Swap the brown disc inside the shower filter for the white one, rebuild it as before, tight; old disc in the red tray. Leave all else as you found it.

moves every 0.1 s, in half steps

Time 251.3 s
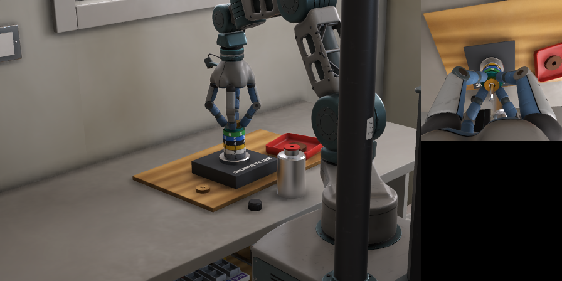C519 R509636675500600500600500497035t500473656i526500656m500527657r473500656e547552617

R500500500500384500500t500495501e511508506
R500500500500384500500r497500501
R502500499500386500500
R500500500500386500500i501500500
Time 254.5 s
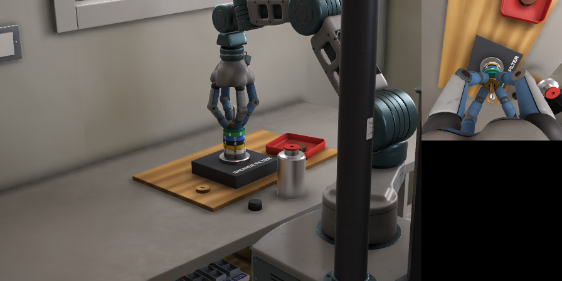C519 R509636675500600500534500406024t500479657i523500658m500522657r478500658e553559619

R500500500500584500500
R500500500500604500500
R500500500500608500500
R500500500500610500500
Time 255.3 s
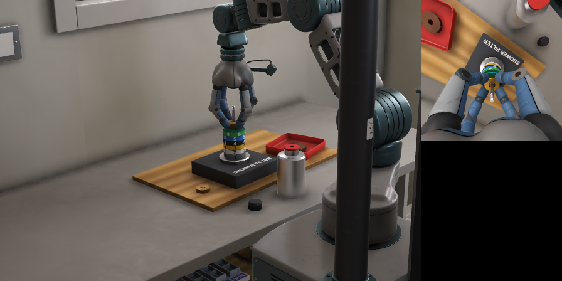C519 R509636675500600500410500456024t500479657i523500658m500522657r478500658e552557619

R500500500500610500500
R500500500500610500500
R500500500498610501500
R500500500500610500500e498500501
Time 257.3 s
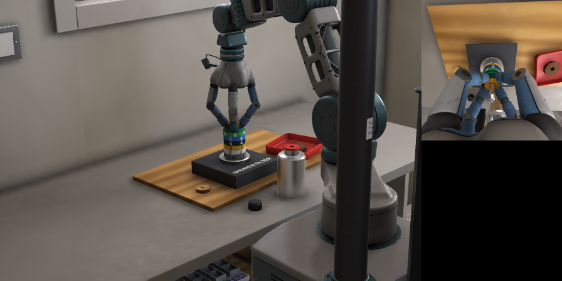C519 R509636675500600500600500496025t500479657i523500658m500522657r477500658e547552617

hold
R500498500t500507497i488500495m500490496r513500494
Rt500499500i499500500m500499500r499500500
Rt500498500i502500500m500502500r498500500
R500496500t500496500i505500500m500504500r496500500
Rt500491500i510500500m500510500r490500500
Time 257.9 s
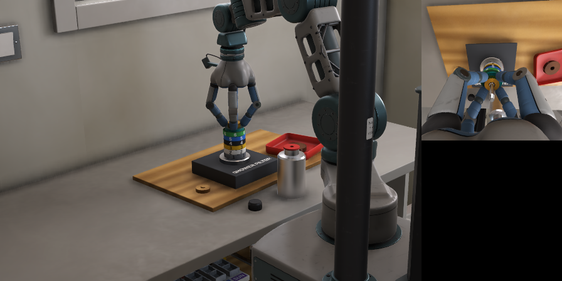C519 R509636675500600500600500495032t500475657i526500658m500526657r474500658e547552617

R500494500t500491500m500510500
R500480500m500505500
R500460500500498500500r498500499e508498494
R500434500500484500500i500500499e509496491
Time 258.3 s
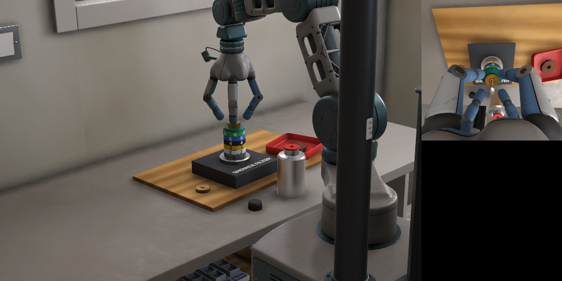C519 R509630675500600500600500497047t500467657i533500658m500533657r467500658e548552616

R502418499500470500500t500494500i506500499m500506500r494500499e507494490
R508426494500462500500t500482500i518500499m500518500r482500500e510492489
R518448485499460498500t500482500i518500500m500519500r482500500e517490484
R535476471499460498500t500488500m500513500e533484472
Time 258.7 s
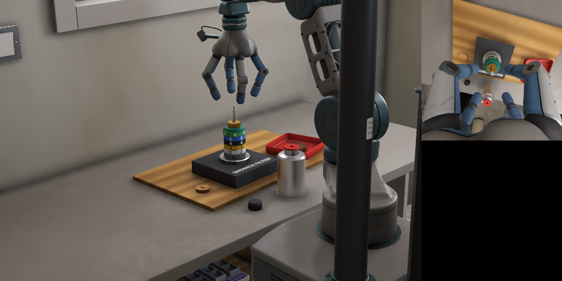C519 R511616673500600500597500524080t500450657i549500657m500549657r451500657e550550613

R553500456500460500500e551480457
R568526442500460500500e567478445
R578542434500460500500
R579554433498462501500
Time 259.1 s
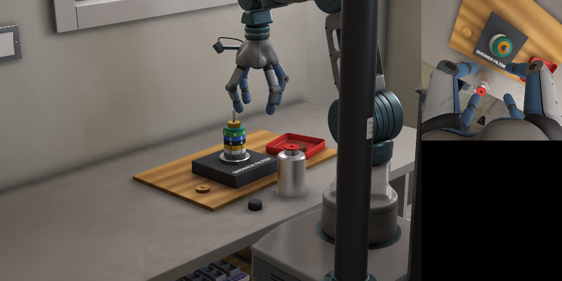C519 R526623661500600501586500551085t500448657i552500657m500552657r448500657e563546603

R576560435498462501500
R570562442497460499500
R564558447499460498500
R548548461500462500500
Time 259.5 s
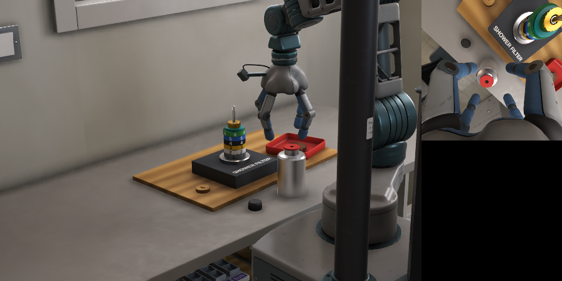C519 R538634650500600500570500571085t500448657i552500657m500552657r448500657e574544593

R530534475500464500500
R512516488498476501500
R503504497
hold
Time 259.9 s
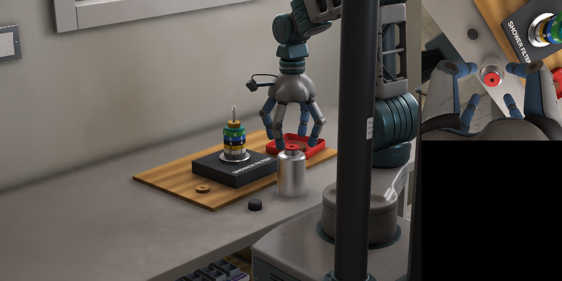C519 R542638647499600500557500582085t500448657i552500657m500552657r448500657e577544591

hold
R500500500
R500508500499492498500
R500522500500476500500
R500542500500464500500
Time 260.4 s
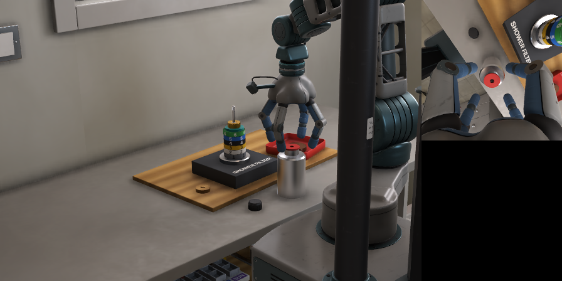C519 R542640647500600500550500586085t500448657i552500657m500552657r448500657e577544592

R500562500500462500500
R500572500502460499500
R500572500502460499500
R502556499500460500500t500512500i488500500m500488500r512500500
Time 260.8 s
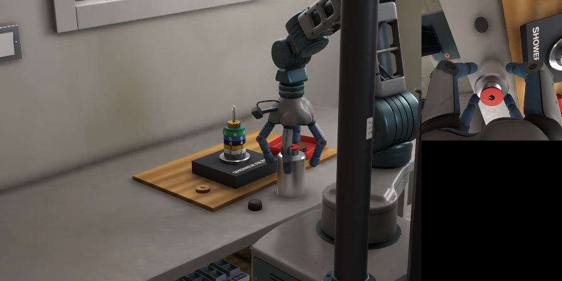C519 R542654647501600500524500597085t500448657i552500657m500552657r448500657e573545598

R500538500501462502500
R500522500501470502500t500512500i488500500m500488500r512500500
Rt500502499i497500499m500497499r503500499
R500502500500496500500t500506498i491500497m500491497r509500497
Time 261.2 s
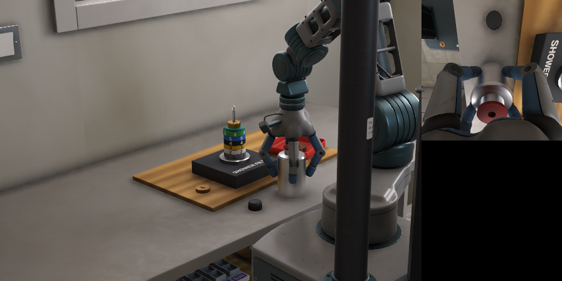C519 R543660647500600500503500600064t500459658i542500658m500542658r459500658e571546601

Rt500511496i482500494m500482494r517500494
R500492500500492500500t500514496i478500493m500477493r522500493
R500476500500476500500t500514496m500478493
R498454501500464500500
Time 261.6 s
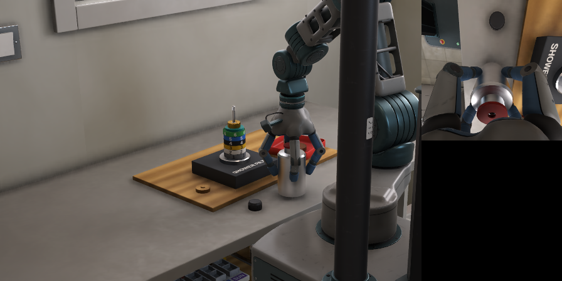C519 R543658647500600500495500600061t500460656i540500657m500540657r460500656e572546600

R496434502500462500500
R490418507500462500500i479500493
R486406513500460500500
R478400519500460500500
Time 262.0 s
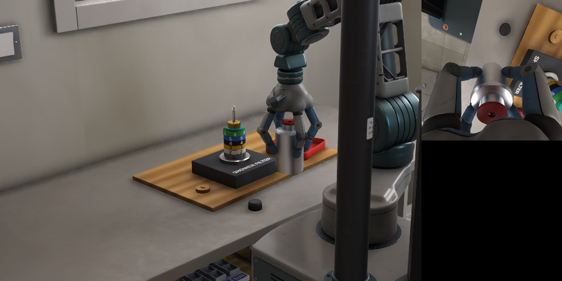C519 R541644648500600500471500596061t500460656i540500657m500540657r460500657e576544594

R470402525499460498500
R460408533499460498500e486504517
R453416541500460500500
R446424546500462500500
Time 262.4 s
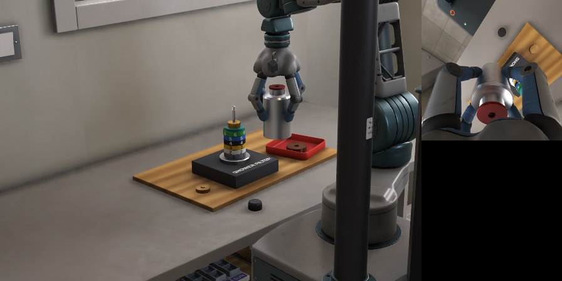C519 R534624654500600500444500583061t500460656i540500657m500540657r460500657e574545596

R436432553500462500500
R429444557500460500500
R427456562500460500500
R430472558502460499500
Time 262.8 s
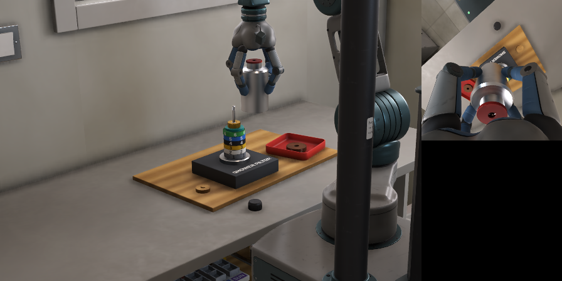C519 R520610666500600500420500561061t500460656i540500657m500540657r460500657e561548607

R435490554502462499500
R452502539500462500500
R470512527500460500500e476524535
R486512513501468502500e497516521
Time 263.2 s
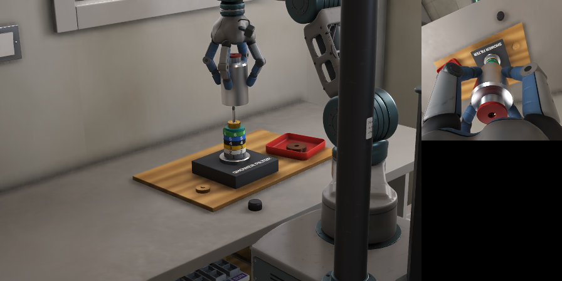C519 R509610675501600499406501535061t500460656i540500657m500540657r460500657e551553617

R497506503
hold
hold
hold
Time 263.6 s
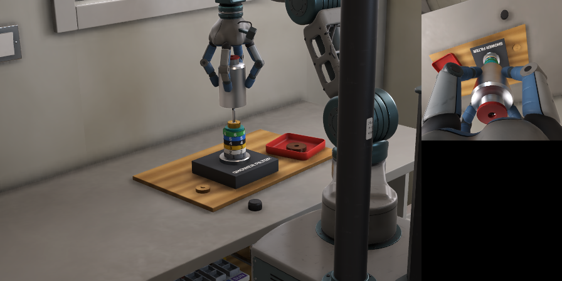C519 R509610675500600500404500529061t500460656i540500657m500540657r460500657e551554618

hold
R500500500500500500500
R500508500
R501522502e511522504
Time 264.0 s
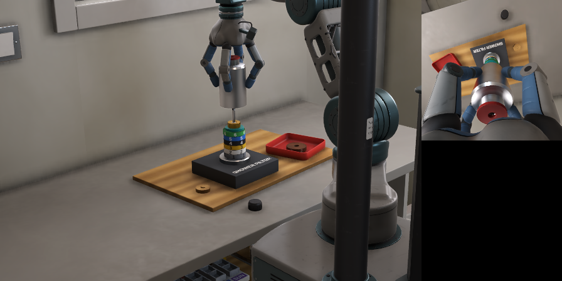C519 R509611675500600500404500529061t500460656i540500657m500540657r460500657e551554618

R503544501
R504562498
R499568498
R499562498
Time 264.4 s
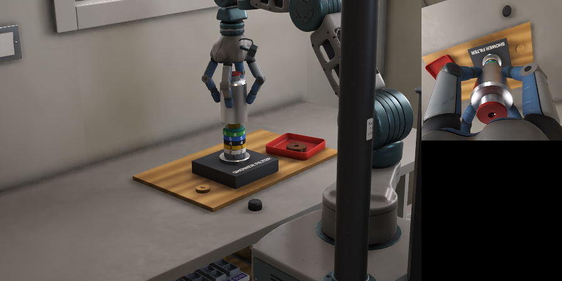C519 R509621675500600500404500529061t500460656i540500657m500540657r460500657e553557618

R500554500
R502548499
R500546500
R500544500
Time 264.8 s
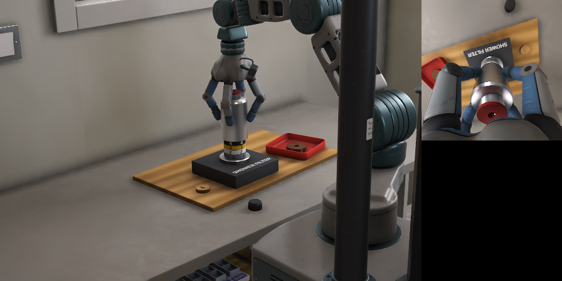C519 R509633675500600500404500529061t500460656i540500657m500540657r460500657e553559619

R500538500
R500528500
R502522499
R502522499
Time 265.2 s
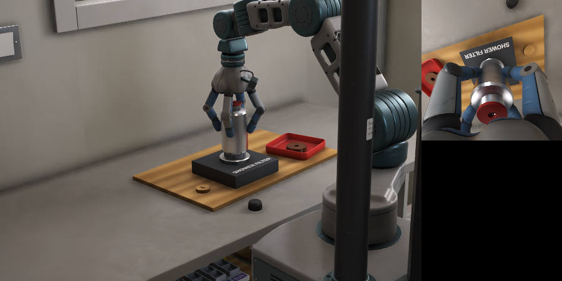C519 R509640675500600500404500529061t500460656i540500657m500540657r460500657e553560620

R500522500
R500520500
R500514500
hold
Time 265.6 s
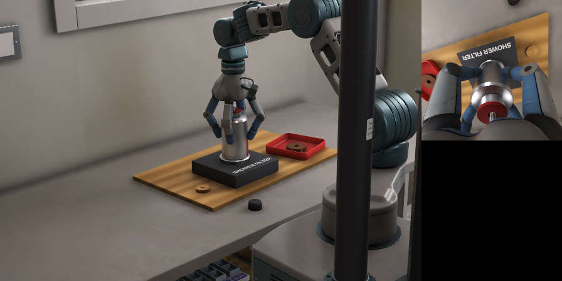C519 R509645675500600500404500529061t500460656i540500657m500540657r460500657e552561621

hold
Rt500510497i484500495m501483495r515500495
Rt500503499i494500499m500494499r505500499
R500498500t500499500i501500500m500501500r499500500
Rt500497500i503500500m500503500r497500500
Rt500495500i505500500m500505500r495500500
R500494500t500491500i509500500m500509500r491500500
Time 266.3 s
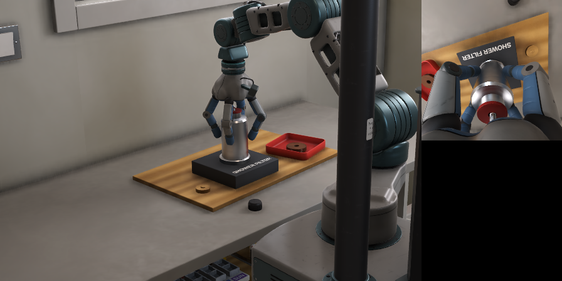C519 R509645675500600500404500529071t500455657i545500657m500545657r455500657e552561621

R500480500m500507500
R500460500
R500432500t500498501r498500501
R500410500500498500500
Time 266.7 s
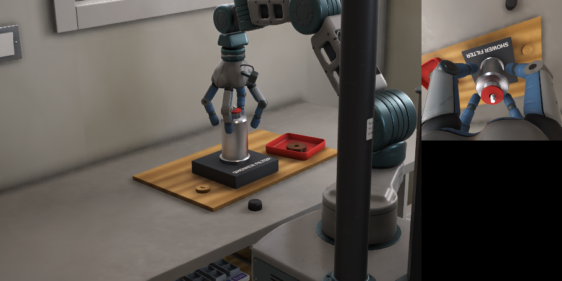C519 R509634675500600500404500529083t500449657i551500657m500550657r449500657e553559619

R499402498500484500500
R500410496499468498500t500506500i495500500m500495500r506500500
R502432486499460498500t500512500i489500501m500489501r512500500
R505458472500460500500t500512500i489500501m500489501r512500500
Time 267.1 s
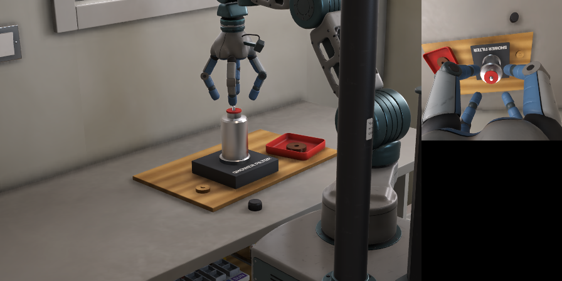C519 R510617673500600500400500507068t500457658i544500658m500544658r456500658e553555617

R512486444500460500500t500511500i488500500m500489500r511500500
R517508422500460500500t500503499i495500499m500495499r505500499
R519532408500460500500t500508497i488500496m500488496r513500496
R520550405500460500500t500503499i496500499m500496499r504500499
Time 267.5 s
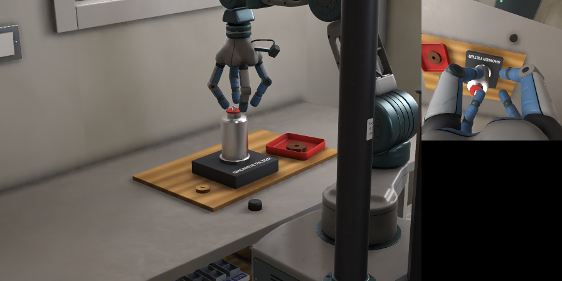C519 R513621657500600501402500478047t500467656i533500656m500533656r468500656e561550606

R519564408497462499500t500507498i489500497m500489497r511500497
R517570413497462499500t500498502i503500502m500503502r496500502
R515578418498460501500t500502500i496500499m500496499r504500499
R516582424500460500500t500496502i505500502m500506502r494500502e522500472
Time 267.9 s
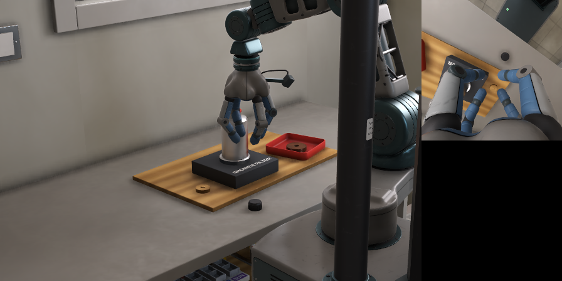C519 R516636639500600500413500451043t500468656i530500656m500530656r471500656e569547596

R515590432500460500500e507506481
R513594441500460500500e497510488
R509594456498460501500t500499500m500502501
R506586471498462501500
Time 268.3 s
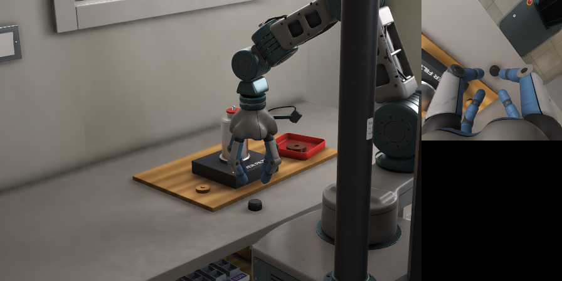C519 R519656628500600500430500428051t500465657i534500657m500535657r466500657e568549594

R504566485500462500500
R500542496500464500500i501500500
R500520500500476500500
hold
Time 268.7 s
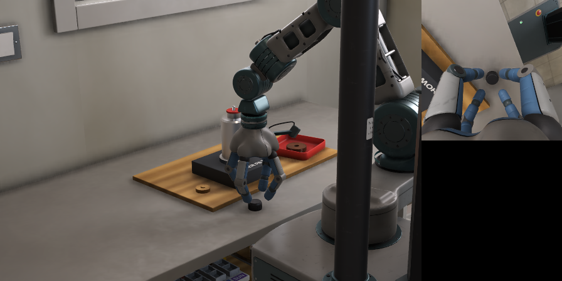C519 R519664627500600500446500416051t500465657i534500657m500535658r466500657e564551596

hold
hold
R501510497
R501520497
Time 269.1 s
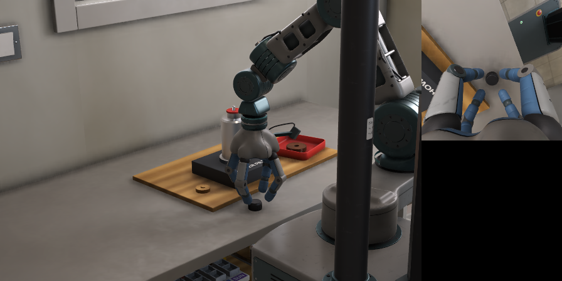C519 R519665627500600500447500415051t500465657i535500657m500535658r466500657e564551596

R501526497
R500524500t500506500i495500500m500494500r505500500
R500520500t500512500i489500500m500488500r511500500
R500514500t500512500i489500500m500488500r511500500
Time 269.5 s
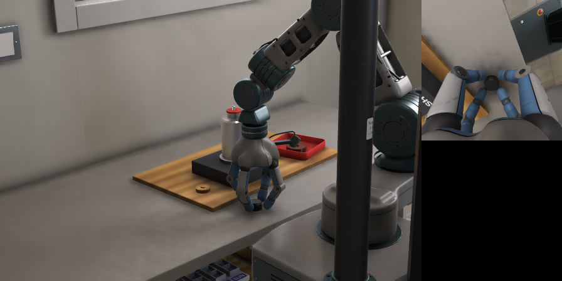C519 R519670627500600500447500415035t500474657i528500657m500527658r473500657e561553598

R500508500t500510500i488500500m500489500r511500500
Rt500503499i495500498m500494498r505500498
Rt500506496i490500495m500488494r511500495
Rt500511493i483500490m500481489r518500490
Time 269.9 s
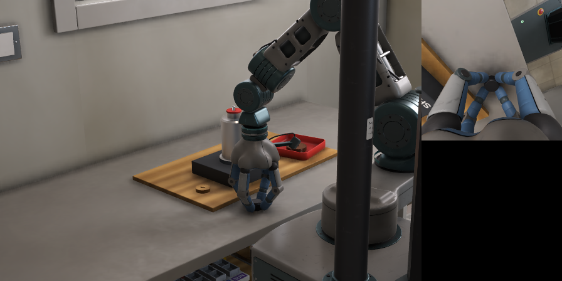C519 R519670627500600500447500415026t500478657i522500657m500523657r477500657e561553598

Rt500513493i481500490m500479488r520500489
R500496500500498500500i483500491m500480489r519500490
R500480500500488500500t500511495
R498460501500476500500i483500491
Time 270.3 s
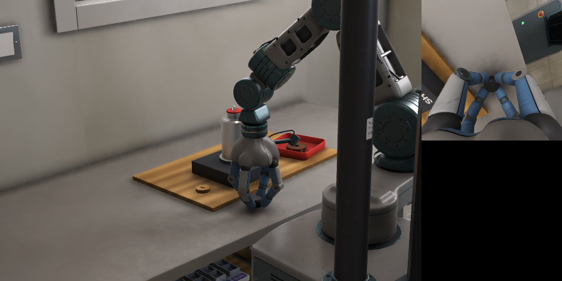C519 R519668626500600500452500412025t500479656i522500656m500522657r478500656e562553598

R499430507500470500500
R498408514500470500500
R495394527500470500500
R491392539500470500500
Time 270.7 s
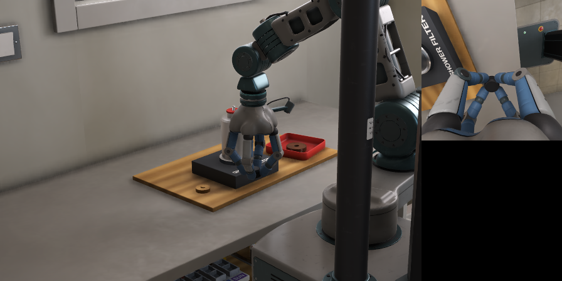C519 R519651629500600500469500405025t500479656i522500656m500522657r478500656e569548594

R487398554500470500500
R487406568499470498500
R483418583499470498500
R479430593499470498500
